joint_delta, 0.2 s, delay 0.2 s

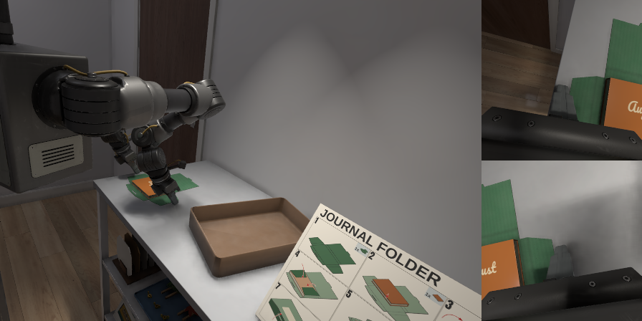R joints 92 8 -134 123 -73 -41 49, 453 -199 15, 44 -18 -88, -37 -93 0, 0. L joints 82 19 -112 100 -50 -35 -39, 564 90 15, 45 -17 -88, -37 -93 0, 0. Torso joints 739. Base. Camera -329 -741 561, 87 34 -35, 41 -90 14

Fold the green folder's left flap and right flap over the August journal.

R499493506491501509495500 L499489504494492506510500 B500500500
